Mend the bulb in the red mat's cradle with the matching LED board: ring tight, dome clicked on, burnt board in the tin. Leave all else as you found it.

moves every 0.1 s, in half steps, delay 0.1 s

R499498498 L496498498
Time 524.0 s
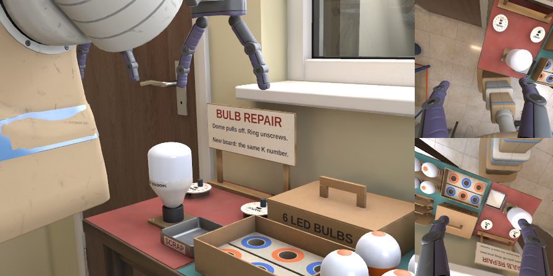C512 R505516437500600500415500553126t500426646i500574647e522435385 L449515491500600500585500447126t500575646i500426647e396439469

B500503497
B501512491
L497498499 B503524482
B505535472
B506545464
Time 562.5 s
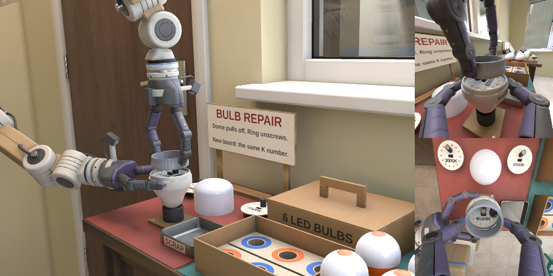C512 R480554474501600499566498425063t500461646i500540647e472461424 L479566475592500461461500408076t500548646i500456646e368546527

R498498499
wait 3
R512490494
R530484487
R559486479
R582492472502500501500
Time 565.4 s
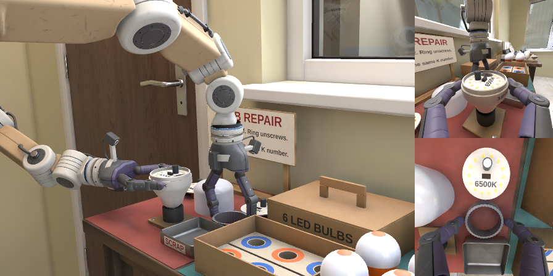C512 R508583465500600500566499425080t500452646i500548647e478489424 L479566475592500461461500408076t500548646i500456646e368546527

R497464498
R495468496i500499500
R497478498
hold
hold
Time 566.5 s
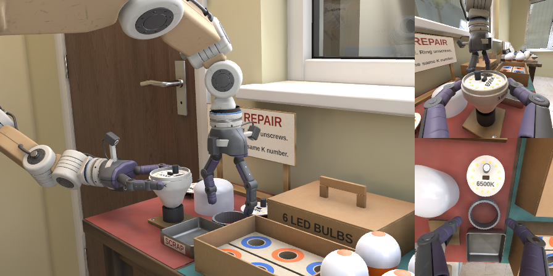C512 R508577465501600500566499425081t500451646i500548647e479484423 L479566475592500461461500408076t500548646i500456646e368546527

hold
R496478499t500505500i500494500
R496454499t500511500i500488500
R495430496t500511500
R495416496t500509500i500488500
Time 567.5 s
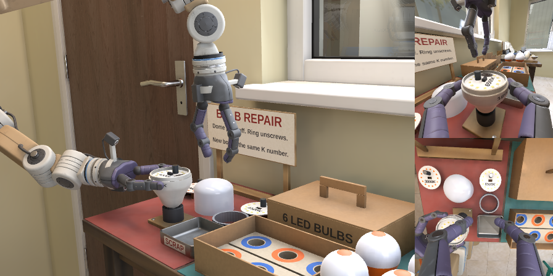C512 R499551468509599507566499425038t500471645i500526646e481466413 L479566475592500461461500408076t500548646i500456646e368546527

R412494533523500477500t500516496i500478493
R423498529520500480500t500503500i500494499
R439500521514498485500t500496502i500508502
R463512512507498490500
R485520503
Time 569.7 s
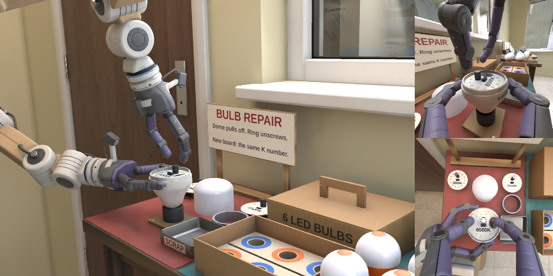C512 R482555476526594522566499425034t500475646i500525647e481468415 L479566475592500461461500408076t500548646i500456646e368546527

R496526499t500505500i500495500
R496522499t500505500i500495500
R497512498t500505500i500495500
Rt500505500i500495500
R498498499t500505500i500495500
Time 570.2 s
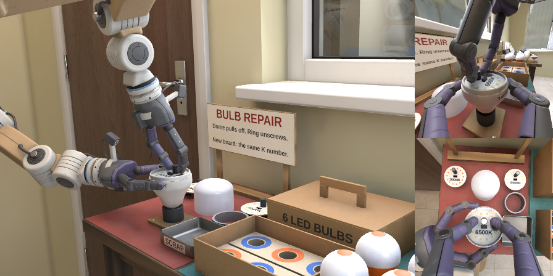C512 R482560476526594522566499425018t500483646i500518647e481471416 L479566475592500461461500408076t500548646i500456646e368546527

Rt500505500i500495500
Rt500505500i500495500
Rt500505500i500495500
Rt500502499i500496499
Rt500507497i500488495
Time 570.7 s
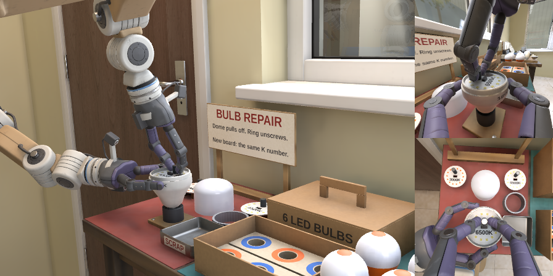C512 R482560476526594522566499425009t500488647i500514647e481471416 L479566475592500461461500408076t500548646i500456646e368546527

Rt500513493i500480490
Rt500515493i500478489
Rt500515493
R498494499
R498490499
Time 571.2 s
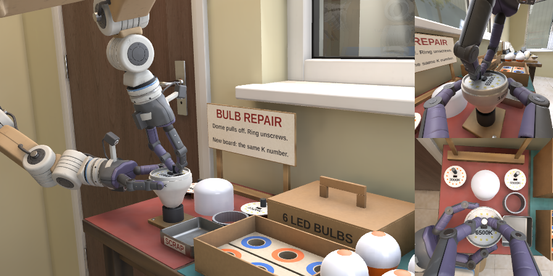C512 R482560476526594522566499425007t500489645i500512646e481471416 L479566475592500461461500408076t500548646i500456646e368546527

R498486499
R497484500
R497480500
R497476498
R503470490
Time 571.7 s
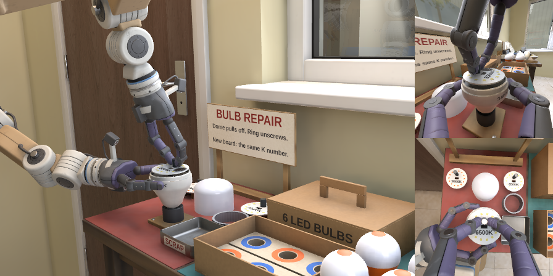C512 R482556476526594522566499425007t500489645i500512646e481468415 L479566475592500461461500408076t500548646i500456646e368546527

R509468479
R520478455
R532490429
R540498415
R540504415
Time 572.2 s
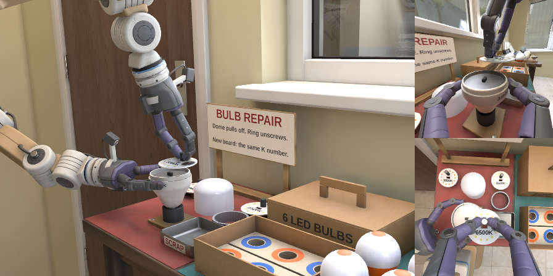C512 R489552462526594522566500425007t500489645i500512646e486466399 L479566475592500461461500408076t500548646i500456646e368546527

R530528430
R520554450e513534460
R509574479500502500500
R502582494
R498570499
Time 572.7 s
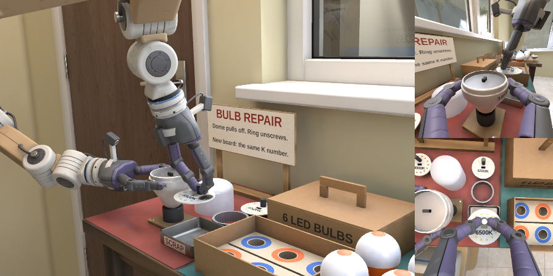C512 R494568451526594522566500425007t500489645i500512646e489476390 L479566475592500461461501408076t500548646i500456646e368546527

R496550499
R496524499
hold
R497496500
hold
hold
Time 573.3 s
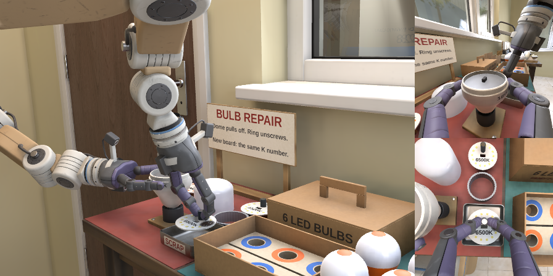C512 R494575450526594522566500425007t500489645i500512646e490481390 L479566475592500461461501408076t500548646i500456646e368546527

hold
R496496502
hold
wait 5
R497516500
R497534500
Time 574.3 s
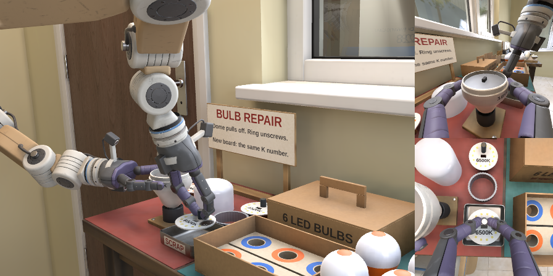C512 R494576451526594522566500425007t500489645i500512646e490482391 L479566475592500461461501408076t500548646i500456646e368546527

R498538499
R498534499
R497518498
R497504500
hold
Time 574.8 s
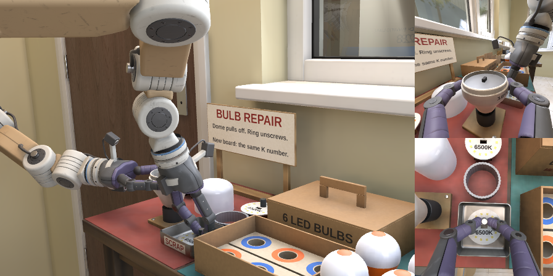C512 R494584451526594522566500425007t500489645i500512646e490487392 L479566475592500461461501408076t500548646i500456646e368546527

hold
R498494499t500511496i500483493
R498492499t500504499i500494498
Rt500499500i500501500
Rt500497500i500503500
Rt500495499i500505499
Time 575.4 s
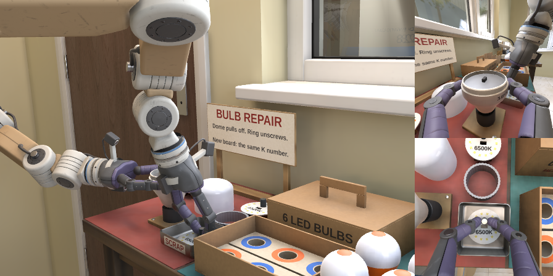C512 R494583451526594522566500425011t500487646i500514647e490487392 L479566475592500461461501408076t500548646i500456646e368546527

R497494500t500485499i500514499
R496478499t500487500i500512500
R497458500i500508501
R504440505
R513436510
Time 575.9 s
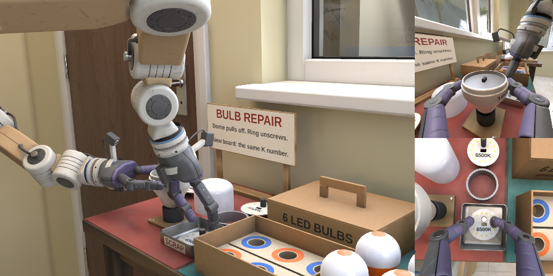C512 R495576451526594523566500425036t500473646i500526647e490482391 L479566475592500461461501408076t500548646i500456646e368546527

R536452525e496468512
R559476542e495488529
R566490558e492498550
R563496566e490508560
R564496571
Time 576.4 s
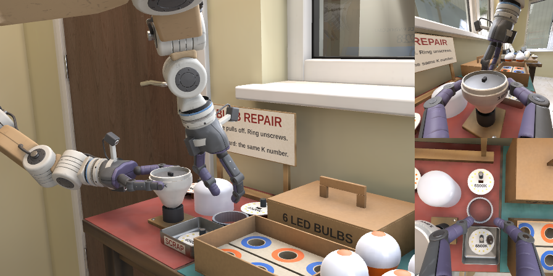C512 R510569463525594522566500425037t500473646i500526647e488479400 L479566475592500462462501408076t500548646i500456646e368546527

R559500568
R558502566
R549506558
R534516538
R515526519
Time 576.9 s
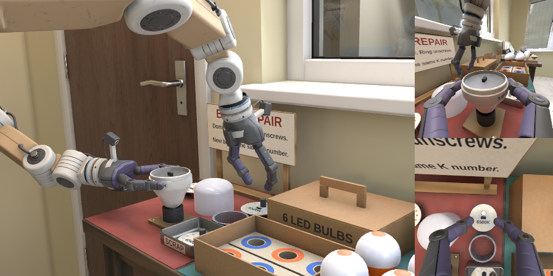C512 R524572479525594522566500425037t500473646i500526647e481485419 L479566475592500461461500408076t500548646i500456646e368546527

R503520502
R498504499
hold
hold
R497498498
hold
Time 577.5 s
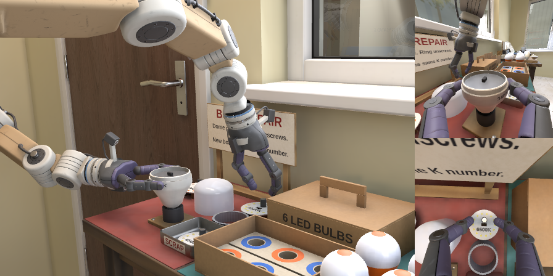C512 R525575480526594522566500425037t500473646i500526647e480487421 L479566475592500461461500408076t500548646i500456646e368546527

hold
R496498495
hold
hold
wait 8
R496506499t500505500i500495500
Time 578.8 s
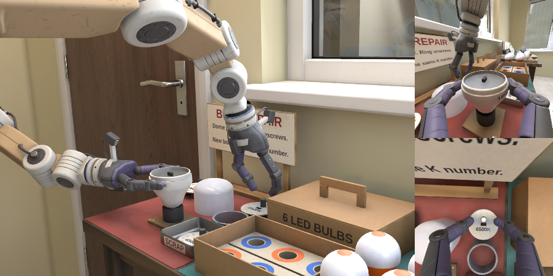C512 R525575480526594522566500425037t500473646i500526647e481487420 L479566475592500461461500408076t500548646i500456646e368546527

R496518499
R498524499i500494500
R498522499t500505500i500494500
R496512499t500505500i500494500
Ri500494500
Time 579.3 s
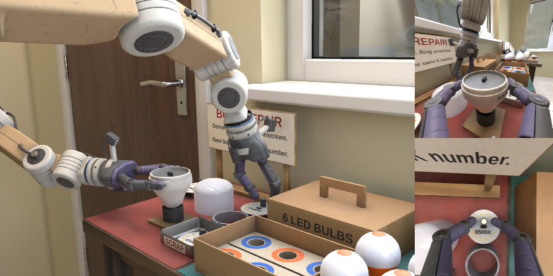C512 R525580480525594522566500425023t500479646i500519647e479491422 L479566475592500461461500408076t500548646i500456646e368546527

Rt500505500i500494500
Rt500505500i500494500
Ri500494500
Rt500505500i500494500
Rt500502499i500495498
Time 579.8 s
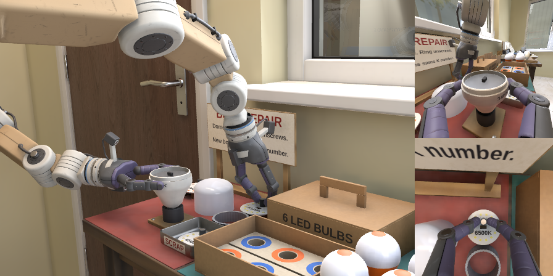C512 R525580480526594522566500425010t500486646i500512647e479491422 L479566475592500461461500408076t500548646i500456646e368546527

Rt500508497i500487494
Rt500513494i500479489
Rt500515493i500478489
R497496498t500516493i500478489
R497492498t500513494i500481491
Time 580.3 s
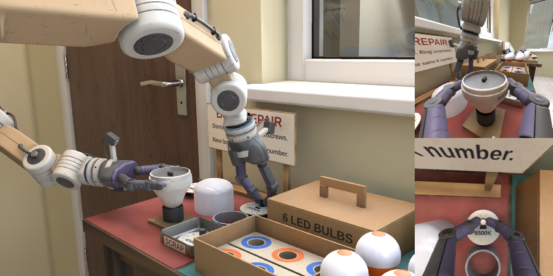C512 R525581480526594522566500425007t500487646i500510646e479491422 L479566475592500461461500408076t500548646i500456646e368546527

R497484498t500508497i500488495
R497466498t500506498i500490496
R497446498
R497420498
R492404497t500507497
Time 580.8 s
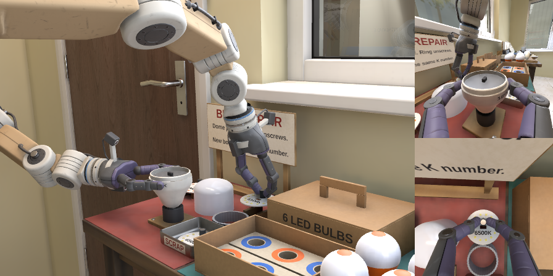C512 R525572480526594522566500425008t500486646i500511647e481484419 L479566475592500461461500408076t500548646i500456646e368546527

R472408497t500509496i500487494
R451424495500498500500t500511495i500485493
R423452492t500512495i500483492
R400480489499498502500t500513495i500481491
R390494489499496502500t500514494i500479490
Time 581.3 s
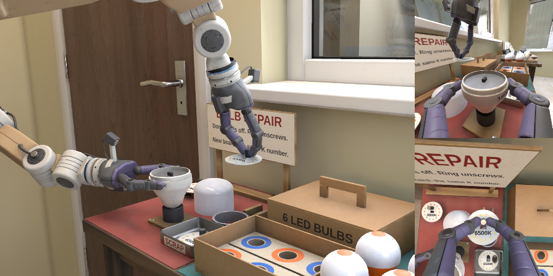C512 R513554479526594523566500425007t500487646i500511647e483471412 L479566475592500461461500408076t500548646i500456646e368546527

R392498490t500515493i500478489
R394500490499498502500
R399502491499498502500
R425506493499498502500
R451510495t500512495i500481491
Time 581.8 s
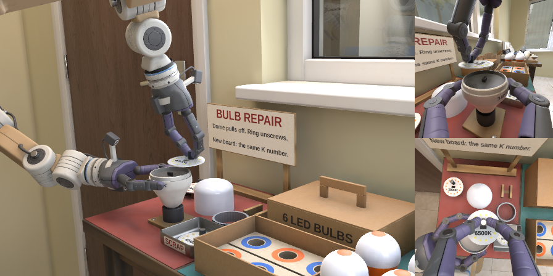C512 R486554476526594524568500427007t500488645i500511647e482470413 L479566475592500461461500408076t500548646i500456646e368546527

R477506497t500511495i500483492
R491502498t500506498i500489496
hold
hold
Rt500507497
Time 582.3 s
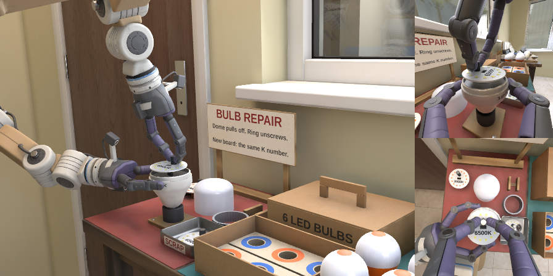C512 R482555476525594523569500427008t500487646i500511647e482470414 L479566475592500461461500408076t500548646i500456646e368546527

hold
hold
hold
R500498500
hold
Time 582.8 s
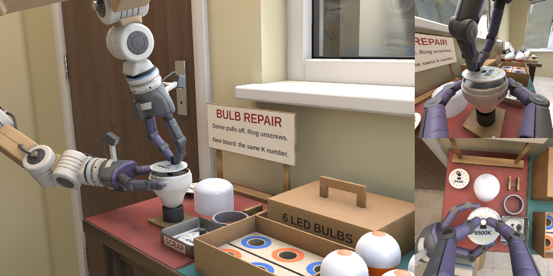C512 R482555476525594523569500427008t500487646i500511647e482470414 L479566475592500461461500408076t500548646i500456646e368546527

hold
hold
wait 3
R497502498496502499500
R498508496492504501500
R498510499494504501500
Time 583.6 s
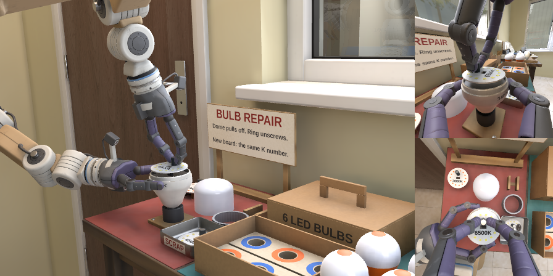C512 R482557476525595520568498426008t500487646i500511647e481471416 L479566475592500461462500408076t500548646i500456646e368546527

R500510500
R498510499
R498508499
R498506499
R497504498
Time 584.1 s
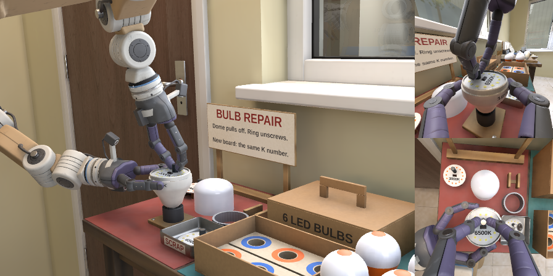C512 R482560476525595519567497426008t500487646i500511647e481473417 L479566475592500461461500408076t500548646i500456646e368546527

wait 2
R498498499
hold
Rt500505498i500492497
R498496499t500502499i500497499
R498494499t500499500i500501500
Rt500497500i500503500
Rt500495500i500505500
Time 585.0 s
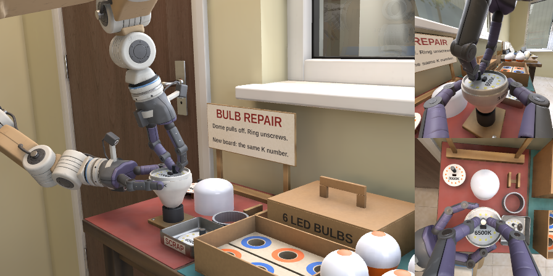C512 R482560476525595519567497426011t500485646i500513647e481473417 L479566475592500461461500408076t500548646i500456646e368546527

Rt500483500i500519499
R498496499t500473500i500528499
R498488499t500466500i500536500
R498478499t500472500i500529500
R500470497499500502500t500479499i500521499
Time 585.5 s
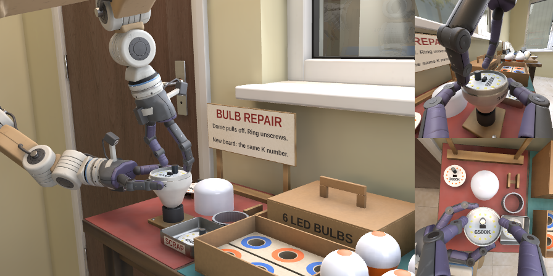C512 R482558476525595519567497426080t500450647i500547648e481471416 L479566475592500461461500408076t500548646i500456646e368546527

R506462495498500503500t500494499i500509499e492462494
R528470489494500508500i500503500e493460490
R551482479489502514500t500502500e501482486
R574490469484502521500i500499500
R585498464482502524500
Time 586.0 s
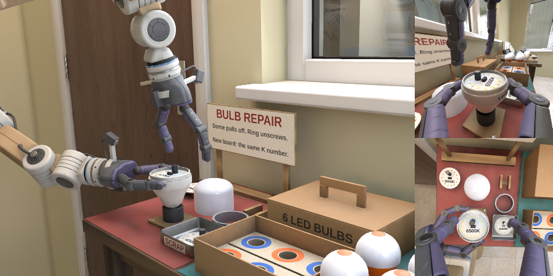C512 R493552471515598511567498425094t500445646i500555647e481465413 L479566475592500461461500408076t500548646i500456646e368546527

R578508467483502522500
R565520471484502518500
R542546481490500510500
R520572493496500505500
R505586496
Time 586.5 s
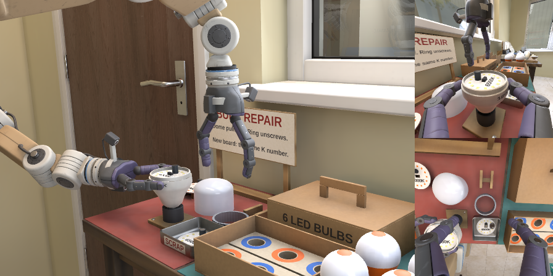C512 R508563465499600500566500425093t500445646i500554647e479475421 L479566475592500462462500408076t500548646i500456646e368546527

R500584497
R497566498
R496546499
R496520499
R497504498
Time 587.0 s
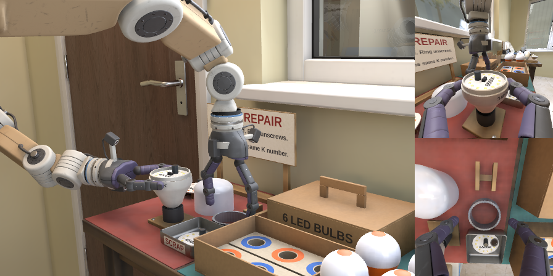C512 R508579465500600500566500425093t500445646i500554647e478486424 L479566475592500461461500408076t500548646i500456646e368546527

hold
hold
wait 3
R495496496
hold
hold
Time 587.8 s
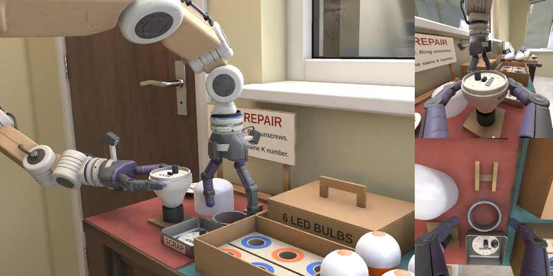C512 R508579465500600500566500425093t500445646i500554647e479486423 L479566475592500461461500408076t500548646i500456646e368546527

hold
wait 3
R497514498t500511500i500488500
R498528499
R498524499t500510500i500488500
R497510500t500506500i500488500
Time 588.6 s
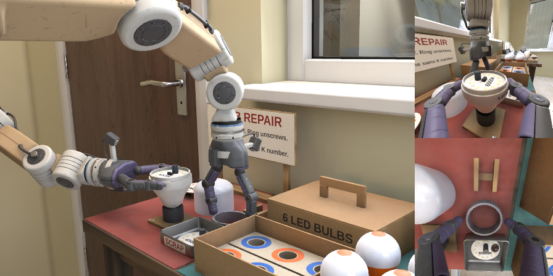C512 R508584465500600500566500425072t500455646i500544647e478489425 L479566475592500461461500408076t500548646i500456646e368546527

Ri500495500
Rt500504500i500495500
Rt500499500i500492499
Rt500506500i500482497
Rt500512499i500474494
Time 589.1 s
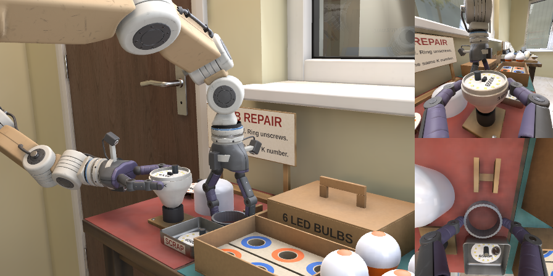C512 R508584465500600500566500425066t500455646i500537646e478490425 L479566475592500461461500408076t500548646i500456646e368546527

R495498496t500515499i500478496
Rt500520497i500475494
hold
R497494498
R497476498t500518498
R497454498
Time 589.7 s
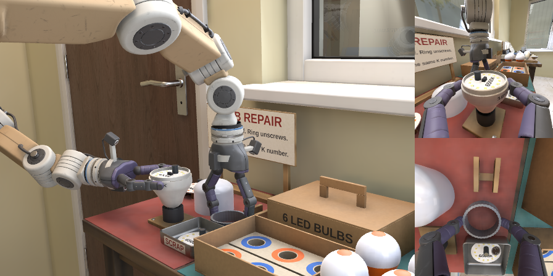C512 R508584465500600500566500425064t500456646i500536646e478488424 L479566475592500461461500408076t500548646i500456646e368546527

R497428498
R497410498
R495400496
R491402498
R475420503500492500500e490460503
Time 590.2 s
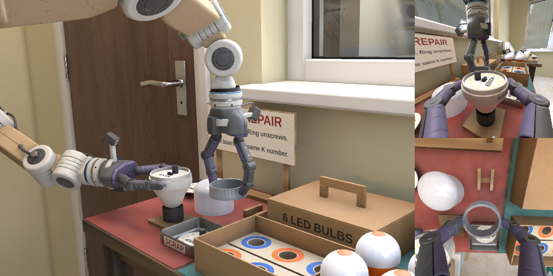C512 R508562465500600500566500425064t500456646i500536646e479473421 L479566475592500461461500408076t500548646i500456646e368546527

R450446512500484500500
R427470520499478502500
R411488525499472502500e484474511
R408498525500472500500
R415500523500474500500
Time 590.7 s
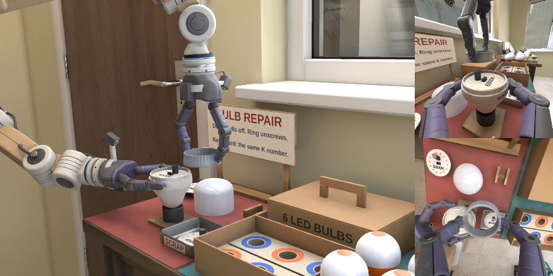C512 R492553470500600500579500439064t500456646i500536646e477465420 L479566475592500461461500408076t500548646i500456646e368546527

R439508517499482502500
R467516507499490502500
R483510502500494503500
hold
R498498499
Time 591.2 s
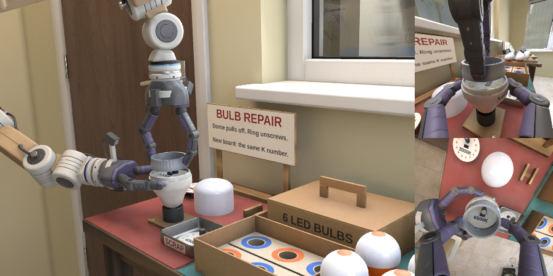C512 R480555474500600500586500449064t500456646i500536646e475466423 L479566475592500461461500408076t500548646i500456646e368546527

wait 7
R498498499
hold
hold
R498502496498500499500
R499508494
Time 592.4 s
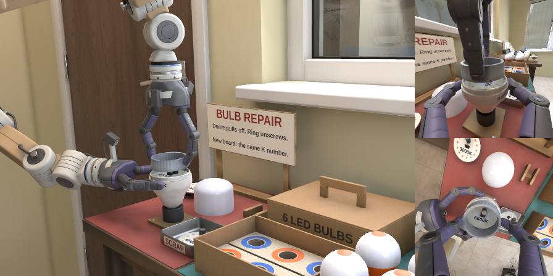C512 R481556474500600499586500449064t500456646i500536646e475466423 L479566475592500461461500408076t500548646i500456646e368546527

R498510496
R498508499
R498506499
R498504499
hold
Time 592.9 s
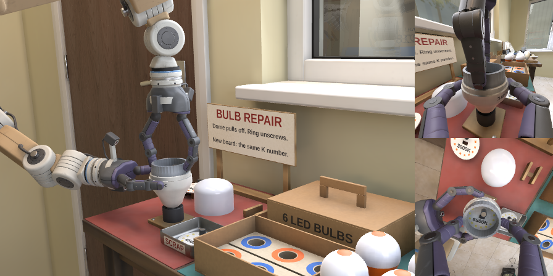C512 R481558473500600499586500449064t500456646i500536646e476468424 L479566475592500462462500408076t500548646i500456646e368546527

R498500499
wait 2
R498500496501532498500
R496500495501566498500
R496500495500590500500e500506503
R495500496498604499500
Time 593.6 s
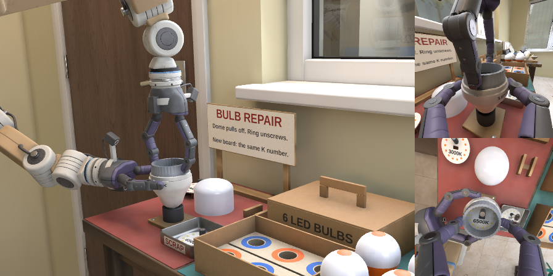C512 R481558473500600500566500425064t500456646i500536646e476469423 L479566475592500461461500408076t500548646i500456646e368546527

R494500498498610499500e498506506
R494500498501610498500e499500502
R495500496501610498500
R494500498500612500500e497506508
R496500499500610500500e495498506
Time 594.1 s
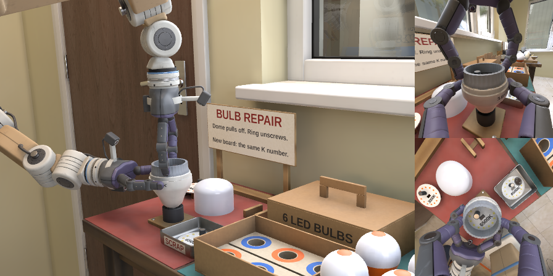C512 R480558473500600500472500404064t500456646i500536646e477469423 L479566475592500461461500408076t500548646i500456646e368546527

R494500501498612499500e494498508
R494500501498610499500e496506509
R494500501500610500500e496506509
R497500500500612500500e496500505
R497500500500612500500
